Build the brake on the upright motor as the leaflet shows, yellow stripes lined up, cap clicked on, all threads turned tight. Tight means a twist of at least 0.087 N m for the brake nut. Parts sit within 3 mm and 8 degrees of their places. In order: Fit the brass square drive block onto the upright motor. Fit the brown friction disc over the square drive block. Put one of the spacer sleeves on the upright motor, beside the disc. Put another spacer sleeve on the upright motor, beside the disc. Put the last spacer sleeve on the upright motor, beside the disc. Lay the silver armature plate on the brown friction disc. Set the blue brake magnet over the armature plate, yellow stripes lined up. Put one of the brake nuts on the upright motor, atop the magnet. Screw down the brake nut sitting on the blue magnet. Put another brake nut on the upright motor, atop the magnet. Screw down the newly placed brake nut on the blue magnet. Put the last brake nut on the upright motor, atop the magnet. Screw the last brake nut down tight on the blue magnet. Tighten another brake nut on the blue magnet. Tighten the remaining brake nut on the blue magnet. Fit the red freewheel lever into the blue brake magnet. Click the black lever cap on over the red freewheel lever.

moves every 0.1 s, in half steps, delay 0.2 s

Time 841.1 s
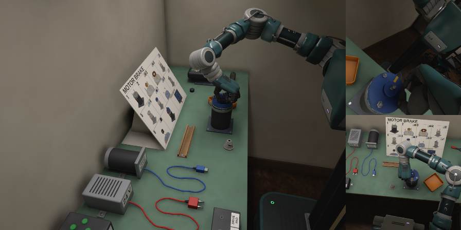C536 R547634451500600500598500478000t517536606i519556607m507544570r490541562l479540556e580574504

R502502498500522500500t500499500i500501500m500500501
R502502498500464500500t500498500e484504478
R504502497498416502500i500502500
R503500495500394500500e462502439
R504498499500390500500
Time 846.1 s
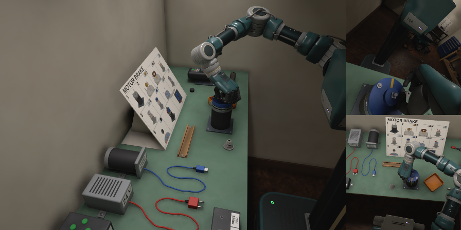C536 R547635451500600500584500446004t517533606i518562608m506543572r490541564l478540558e585574512

R504500497500396500500t500503499i500498499m500500499r500500499l500500499e466496441
R504498499500392500500t500500501i500501501m500500501r500500501l500500501
R504498501502392500500e481494456
R502498502502394500500t500498501i500496501
R502498500502396500500i500495500e494484477
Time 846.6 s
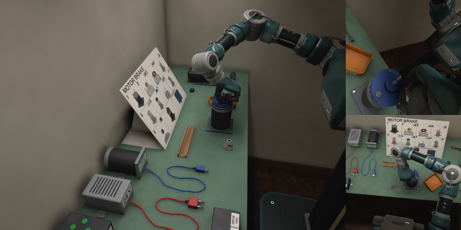C536 R548635451500600499596501527002t518535606i518560607m506543573r490540565l479539559e578574500

R502500498500418500500i500495500e501474484
R502500498500456500500t500500499i500499499
R502500498500508500500t500505498i501496497m500500499r500500499l500500499e501488492
R499500496500562500500m500500498r500500498l500501498e499496496
R499500494500596500500r500500497
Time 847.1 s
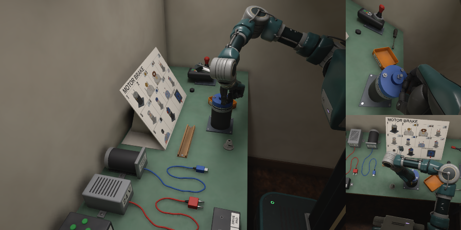C536 R548635452500600499559501580001t518533606i518557608m506543574r490540566l479539560e577570495

R499500496500608500500i501496498m500500498l500501498e503516522
R501500496500610500500t501504498i501495498m500500498r500501498e511510533
R499500496500610500500m500500498l500500498
R499502496500608500500t502505497i501494497m500501498r500501498
R499502496500604500500t501506497i501493497m500501498
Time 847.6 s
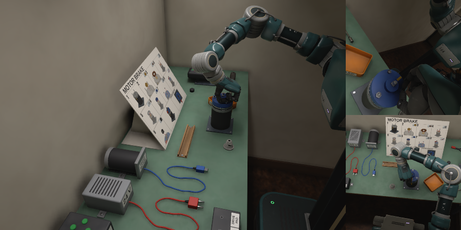C536 R548635451499600500600501507000t517535606i519556607m506543571r490541563l478540557e578571499

R499500496500582500500t500503499i500496499m500500499e533502552
R500500498500544500500t499500500i499500500m500499501r500500501l500500501
R502502498500492502500t500499500i500501500
R502502498500438500500t500498500i500502500e474506464
R502500498500404500500
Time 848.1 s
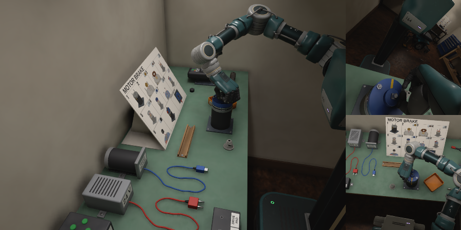C536 R547635451500600500583500444000t517535606i519556608m506543570r490541562l478540556e585572511

R504498497500392500500e464502441
R504500499500390500500t500501500e473496448
R504498501500390498500t500501500
R504498499502392498500t500504500i500495500m500501504r500499504l501499503e489492467
R504500499502396500500t500504500
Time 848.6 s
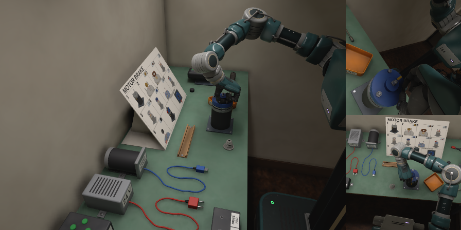C536 R547635451499600499596501527002t517534606i519558608m506543570r490541562l478540557e578572500

R502500498502420500500t500504500i500495500e500486488
R502500498500456500500t501503499i501497498m500500501
R502500498500508500500t501510494i502491493m500500498r500500497l500501498
R501502496500562500500t502516490i503485489m500500497l501500497
R499502496500596500500t502517489i503484489m500500497e500514510
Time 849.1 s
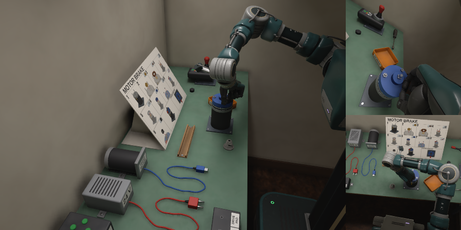C536 R548635452500600499559501581000t518535607i519556609m506544574r490540566l479539560e577570495

R499500496500608502500t502516490i503485491m500500497r500500497l501500497
R499502496500610502500t503518489i503484489m500500497e514508534
R499502496500610500500m500500497r499500497l500500498
R499502496500608500500m500500497r499500497l500500498e527504552
R499502496500606500500m500500497l500500498
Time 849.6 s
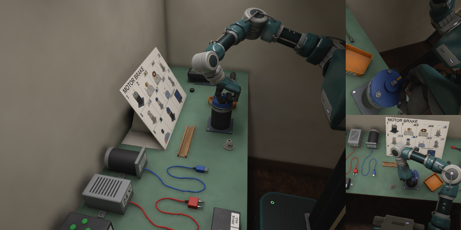C536 R548635451499600500600501508000t517536607i519556608m506544569r491540561l479539555e578572499

R500502498500584500500t501509495i502491495m500500499r500500499l500500499e534498551
R500502498500548500500t499500500i500499500m500500502r501500502l500500501
R502502498500494500500t500499500i500501500m500500502
R502502498500440500500t500498500i499502500e474506464
R502502498500404500500t500497501i499503500
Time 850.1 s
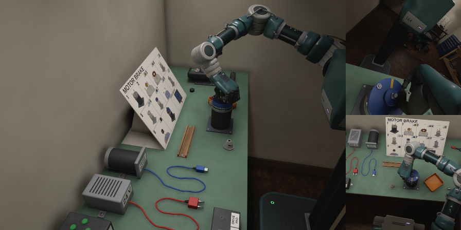C536 R547635451500600500583500444000t517535607i519556608m507544568r491540560l479539554e585572511

R504500497500392500500t500498500i500502500e464500441
R504498499500390500500t500499500i500501500
R504498501500390500500t500501500e481490456
R504500499502392500500t501505500i501495500m500500506r499500505l500500505
R504498499502396500500e494486477
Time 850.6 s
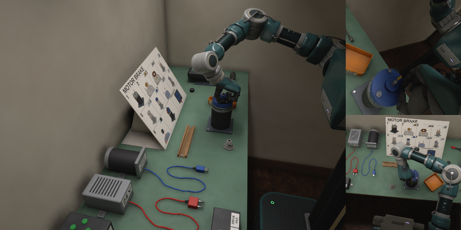C536 R547635451499600499596501527003t517533607i518559608m507544568r491540561l479539555e578573500

R502498498502418498500i500495500
R502498500502456500500t500502498i500497498l500500501
R502500498500508500500t500505496i501495496m500500498r500501498l500500498
R501502496500562500500m500500497r500500497e498510502
R499502496500596500500t500507496i501493496m500500497l501500497
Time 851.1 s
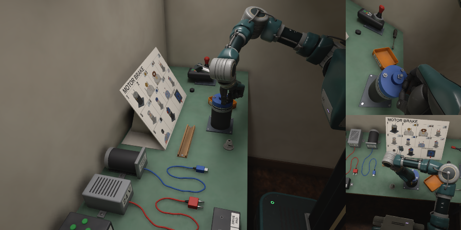C536 R548635452500600500559500580000t518535607i518556608m507544574r490540566l479539560e577570495

R499500494500608502500t501508497m500500497r500500497e505512521
R499500496500608502500t502508497m500500497l501501498
R499500494500608500500t502509496i501492496r500501498l500501498e521504543
R499500496500608500500i502491495m500500498r500501498
R499502496500604500500t502510495e536500559
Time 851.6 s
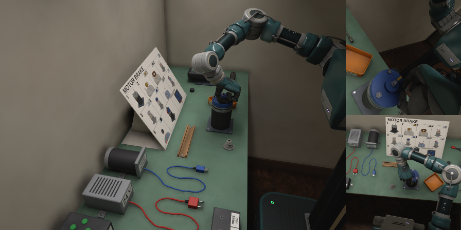C536 R548635452499600500600501507000t517536606i519556608m507544569r490540562l479540556e578573500

R500500498498580500500t501505498i501495498
Rt499500500i499500500m500500501r500499501l500500501
R502502498500510500500t500499500i499501500
Rt500498500i499502500
Rt500497500i499503500
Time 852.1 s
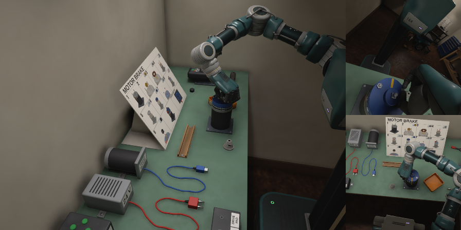C536 R547635451500600500584500445000t517536607i518557608m507544568r490541561l479540555e585573511

Rt500496501i500503500
Rt500497500i500503500
Rt501499500m500500502r500500502l500500501
R502498498500492502500t501502500i499500500
R502498498500458502500i500499500m500500502e481500473
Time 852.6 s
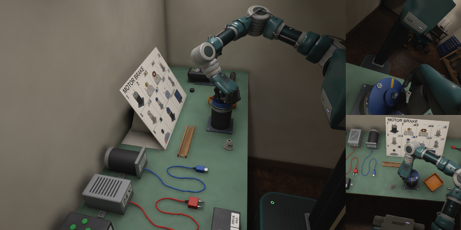C536 R547635451500600500583500445005t517532607i518561608m507544569r490540562l478540556e585573511

R504498497500422500500t500502500
R503498495500402498500l501499501e464502441
R504500497500394500500m500500502r500500501l500500501
R502498500502392500500r500500502l500500501e478494453
R504498501502392500500t500501500i500497500m499500503r500500502l500499502e484490460
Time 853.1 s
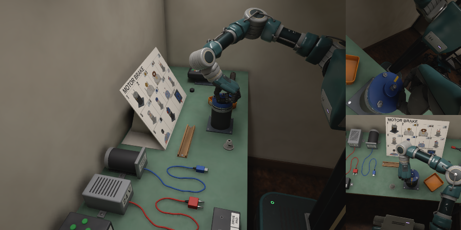C536 R547635451500600499599500488003t517534607i518560608m507544571r490540563l478540557e580573504

R502498500502394500500t500504500i500495500r500500502
R502500500500404500500e498490486
R502500500500438500500i501495500
R502500498500480500500t501502497i501496497m500500499r500500499
R502502498500536500500m500500498r500501498l501501499
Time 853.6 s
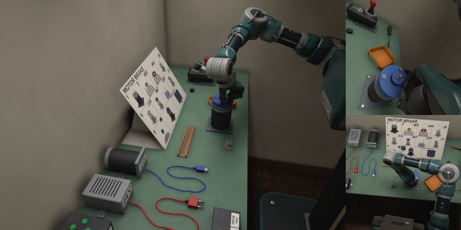C536 R548635452500600499563501578000t517536607i518557609m506543574r490540566l478539559e577571496

R501502496500582500500t500503497l501501498e497512505
R499500496500604500500t500505498i500496498m500500498r500501498
R499500494500608500500t501505498m500500498r500500498l500500498e508510525
R499500494500610500500t501505498i501494498m500500498r500500498
R499500496500610500500t501506497m500500498r500500498l500500498e524506549
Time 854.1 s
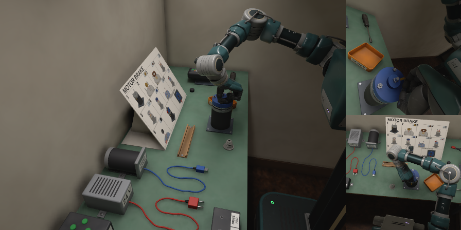C536 R548635452500600499593501536000t517536606i519557607m506544572r490541564l479540558e577572497

R499500496500606500500i502493496m500500498
R499500496500596502500t501505498i501494497e537496557
R500500498500564500500t500502499i500498499m500500501l500500501
R502500498500520500500t500499500i499501500r500500501
R502502498500464500500t500498500i499502500
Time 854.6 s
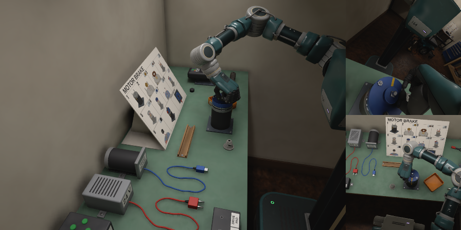C536 R547635451499600500585500448000t518536606i519556608m506544569r490541562l479540555e584573510

R504502497500418500500e466504451
R504500497500396500500
R504496497500390500500e469496442
R504498499500390500500
R504498501502390500500t500502501i500497500m500500504r500499504l500499503e483490458
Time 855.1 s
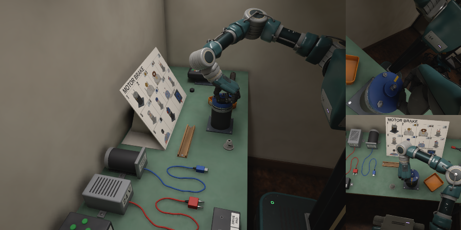C536 R547635451500600499600500497002t517534606i518558608m506544570r490541563l479540557e580574504

R502500502502394500500t500504501i501495500
R502498500502404500500t500504500i501495500e497486482
R502498498500436500500t500499499i500499499
R502500498500478500500t501504497i501495497m500500499r499501499l500501499
R502500498500536500500i501495496m500500497r500500498l501501498
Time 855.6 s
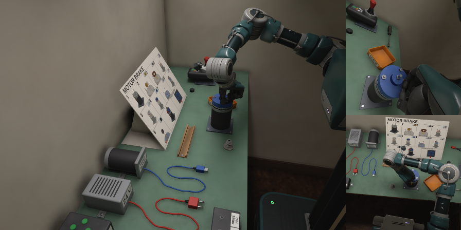C536 R548635452500600499567501574000t517535607i519556609m506543574r491540566l478539559e576572496

R501500496502584500500i501495498r500500497e499512506
R499502496500606500500t501505498i501495498m500500497r500500497l501500498
R499502496500610502500t501506497i501495497m500500498l500500498e511508529
R499502496500610500500t501507497i501494497m500500498r500501498
R497502496500610500500i501493497r500501498e524506549
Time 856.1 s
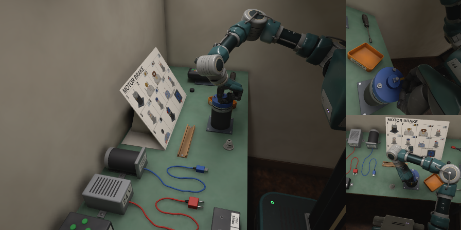C536 R548635452500600500589500545000t518535606i519556608m506544571r490540564l479540557e577573497

R497502496500606500500t501508496i501493496m500500498l500500499
R500502498500598500500t501506497i501494497m500500499e537498557
R500502498500566500500t500502499i500498499m500500501r500500501
R502502498500524500500t500499500i500501500m500500501l500500501
R502502498500466500500t500498500
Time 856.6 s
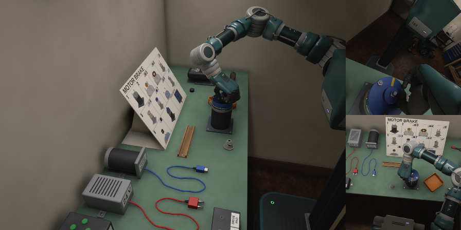C536 R547635451500600500586500448000t517536606i520556608m506544568r490541561l479540555e584574509

R502502498500418500500t500497501i499502500e466504451
R501500496500396500500t500498500
R504498497500390500500i500501500e471496444
R504498501500390500500t500501500i500501500
R504498501500392500500t500503500i499500500m500500505r500499504l501499503e484490460
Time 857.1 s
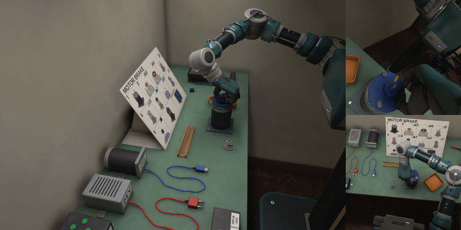C536 R547635451500600500600500497003t517533606i519558608m506544569r490541562l478540556e580574504

R504498499502394500500t500505500i499500500
R502498500502402500500e497486484
R502500500502436500500t500499500
R504500499500480500500t501503498i501495498m500500499r500500499
R504500497500538500500t501509494i502490494m500500497r500500497l500501498
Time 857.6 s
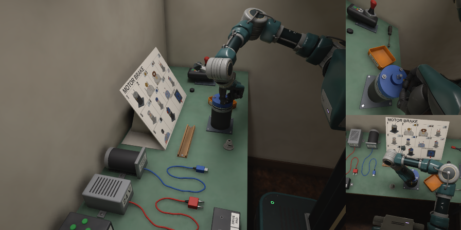C536 R548635452500600499562500578000t517536607i518559608m506543574r490540566l479539559e576572496

R501500496500582500500t501507496i501492496l500500497e499512506
R499502496500604500500t501509495i501492496m500500497r500500497
R499500496500610502500m500500497r500500497l500500498e511508529
R499500496500610500500t502510495i502492496m500500497l500501498
R500502498500610500500i502491495m500500497r500501498e524506551
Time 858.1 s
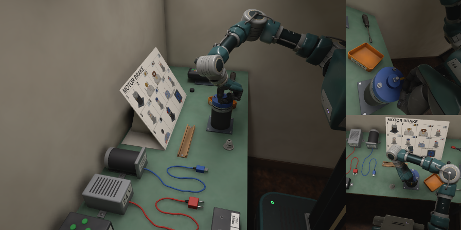C536 R548635451500600500593500536000t517536606i519557607m506543571r490540563l479539557e577573497

R500502498500606500500t502511494i502490495l500501498
R500502498500598502500t502509495i501492496e537498557
R500502498500562502500t501503499i500497499m500500501l501500500
R502502498t500499500i500501500r500499501l500499501
Rt500498500i500502500
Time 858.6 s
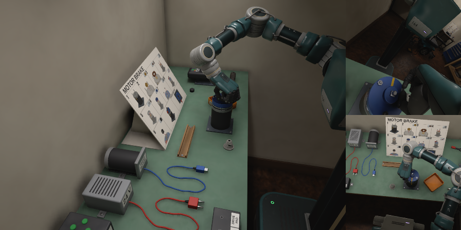C536 R547635451500600500589500454000t517536606i519556607m506543567r491541560l478540554e583574510

Rt500497500i500503500
Ri500503500
Ri499503500m500500501r500500501l500500501
R502498498500492500500t501501500i499501500m500500503r500500502l501500502
R502498498500460500500t501501500m500500504r500501503l501499502
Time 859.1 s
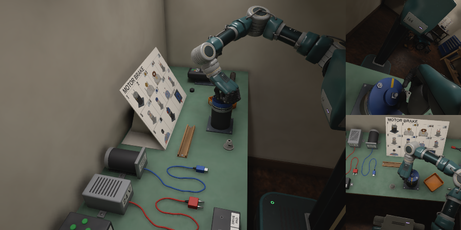C536 R547635451500600500584501445003t516533606i519559607m506543568r491540561l478539555e585573511

R504498497498424500500m500500504r500500502l501500502e466504453
R504500497500402498500r500500502l500500502
R504498497502394500500m500500502r499500502e469496442
R502498500502392500500l500500502
R504498501500392500500t500502500i500498500e484490462
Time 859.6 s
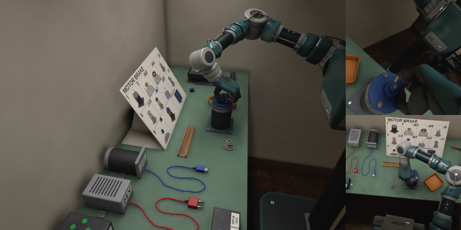C536 R547635451500600499600500498003t517534606i518560607m506543573r491540565l479539558e580574504

R504500499500394498500t500504500i500496500
R502498500502402500500e497486482
R502500498502436500500t500499500i500496500
R502500500502480500500i500499500
R502500498500536500500t501505496i501494496m500500499r500500499l500500499
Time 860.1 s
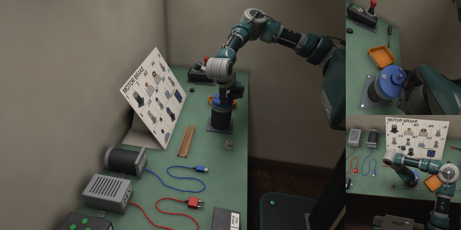C536 R548635452500600500562500578000t517536607i518558608m507543574r490540566l479539560e576572496

R501502496500582500500t502513493i503489493m500500497r500500497l501500497e499512506
R499500496500606500500t502518490i503484490
R499500496500610502500m500500497r500500497e511510531
R500500498500610502500t504517490m500500497r500500497l501500497
R499500496500608500500m500500497e526504550
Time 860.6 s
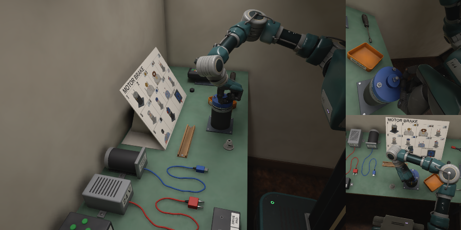C536 R548635451500600500589500545000t516536606i524555607m507543571r490540564l479539557e576573497

R499502496500606500500i502484489m500500497r500500497
R499502496500598500500t504513493i501487492l500500499e538500559
R499502496498564500500t501505498i501495498m500500501r500501500l500500501
R501502496500520500500t499500500i501500500r500500502
R504502497500464502500t500498500i500502500e484502478
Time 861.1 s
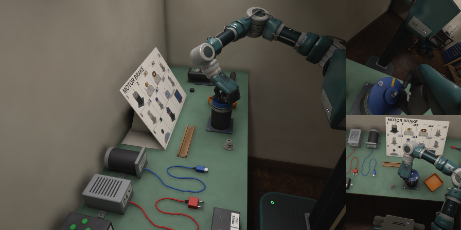C536 R547635452500600500585500448000t516536606i520556608m507543567r490540560l479539554e584574510

R504502497500418502500t499497500i499503500r500500501
R504500497500394500500e462502439
R504500497500388498500
R504498499500388500500t501500500i500502500m500500502r500500501l500500501e476492449
R504498501500390500500t502502500i499497500m500500505r500500504l500500504
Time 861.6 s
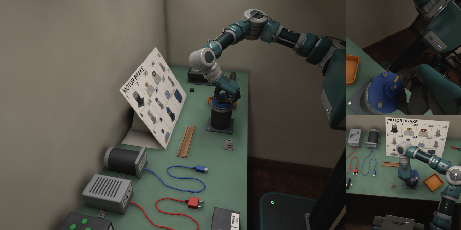C536 R547635451500600499600500497002t515533606i520559608m507543569r490540562l479539556e580575504

R502498502502394500500t502505500i499495500e492488473
R502500500502402500500
R502498498502436500500t501499500i501495500e500484488
R502500498502478500500t501505497i501494496r500500499l500500499e502480489
R502502498502536500500t501512492i502488491m500500497r500500497l500500498e502482489
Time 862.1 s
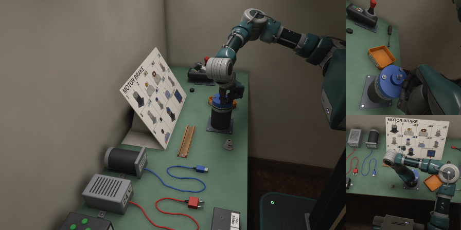C536 R548635452500600499562501578000t517535607i518557609m507543574r490540566l479539559e576572496

R499500494500582500500t502518489i503484488l501500497
R499500494500606500500m500500497r500500497e503510516
R499500496500610502500t503518490m500500497r500500497l501501497
R499500496500610502500m500500497e516508540
R499500494500610500500i503483488m500500497r500500497l500500498
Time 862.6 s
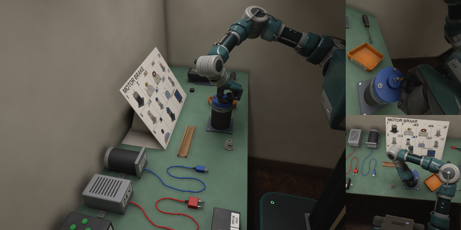C536 R548635452500600500593500536000t516536606i520556608m507543571r490540562l479539557e577570496

R499502494500608500500t505517489m500500497r500500497l500500498
R499502494498598500500t503514492i502486491r500500498
R499502496498564500500t501505498i501495498m500500501r500500501l500501500
R499502496500522500500t499500500i501500500l500500501e510498513
R501502496500464500500t499499500i500502500
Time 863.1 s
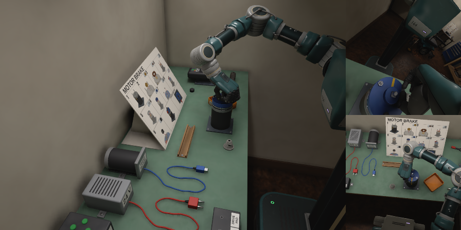C536 R547635452500600500585500448000t516536606i519556609m507543566r490540559l479540553e584572509

R502502498500416500500t499498500i500503500e466502449
R502502498500394500500t500497500i500503500
R504500499500390500500t500497500i500502500e469498444
R506498501500390500500t500499500i500502500
R504496501502390500500t502503500i499499499m500500506r500500506l500499505e486490462
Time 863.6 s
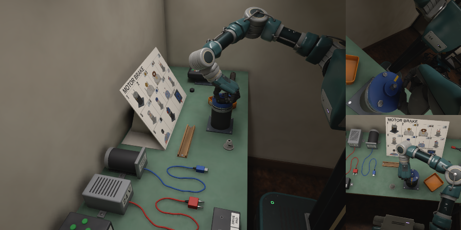C536 R547635451500600499599500487002t515534606i519559609m507543568r490540560l479540554e580573503

R504500499502392500500t502505500
R502498498502402500500i499499499e497488482
R502498498502436500500t501501500
R502500500502480500500t500502498i500496498r500501500
R502502498500536500500i501496498m500500498r500501498l501501499
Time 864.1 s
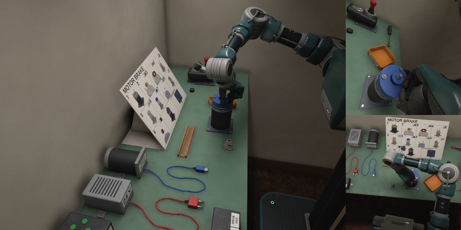C536 R548635452500600499562500578000t518536607i518559608m507543574r490540566l478539559e577571495

R502500498500582500500t500504497i501495498m500500497r500500497l501501498e497512505
R499500496500606500500i501495498
R499500496500610502500t501505497m500500497r499500497l500500498e511510531
R501500496500610502500t502506498i501494498l500500498e519506542
R499500496500608500500t502507497i501494497m500500498
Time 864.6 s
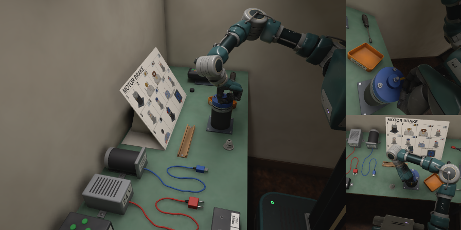C536 R548635451500600500593500536000t517536605i519557607m507543571r491540563l479540557e577572497

R500500498500606500500t502508497i501493497m500501498r500501498l500501498e531502556
R500500498498596500500t501506497i501494497m500500499r500501499
R502500498498560500500t500502499i500498499r500501500l500500501
Rt500499500i500501500m500499501r500499501l500499501
Rt500498500
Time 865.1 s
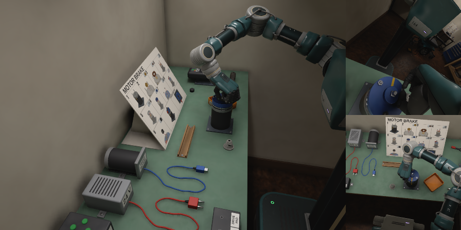C536 R547635451500600499586500449000t517536606i519556607m507544568r490541561l478540555e584573509

Rt500497501i500503500m500500501
R502500498t500497500i500503500
Ri500503500
R502500498502494500500t500500499i500501500
R502500498502460500500i500499500e483496472
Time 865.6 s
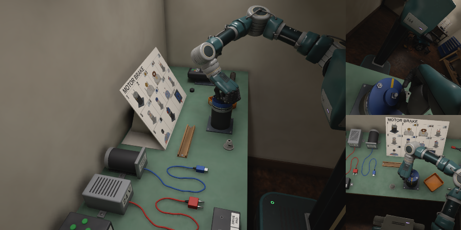C536 R547635451500600499584500446003t517533606i519559607m507543569r490540562l478539556e585573511

R502500498500424502500t501501500i500499500
R502500498500402500500m500500501r500500501l501500501e464500441
R504500497500394500500m500500503r500500502l501500502
R504498499500392500500i500501500m500500504e476496451
R504498499502392500500t500502501i500498501m499500504r500500504l500500503
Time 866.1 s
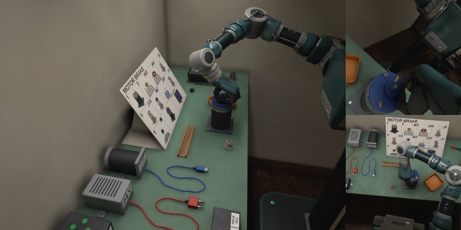C536 R547635451500600499600500498003t518533606i519559607m507543570r490540562l478539556e580573503

R502498500502394500500t500504501i500496501r500500503e491486471
R502498500502404500500
R502498500502438500500t500504500i500499500
R502500498500480500500t500502497i501496497
R502502498500536500500t501509493i502490493m500500498r500500497l501500498e498506500
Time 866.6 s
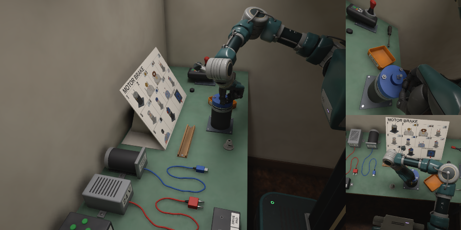C536 R548635452500600500567500574000t518535607i519557609m506543574r490540566l478539560e576571495

R502502498500582500500t501515489i503484489m500500497
R501500496500604500500t502517489i503484489r500500497l501500497e503512516
R501500496500608500500t503518490i503484490m500500497r500500497l501500497
R499498494500608502500m500500497r500500497e518506540
R499500494500608502500m500500497r500500497l500500498
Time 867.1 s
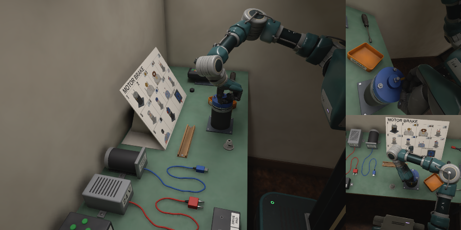C536 R548635452500600500593500536000t516536606i519556607m506543572r490540563l479539557e577572497

R499500496500606502500t504517489m500500497r500500497l500500498e533498555
R499500496500596500500t503513492i502487493
R499500496500564500500t501505498i501495498m500500501r500500501l501500500
R502500498500522500500t500499500i500501500l500500501
R502500498500464500500i499502500e484502478
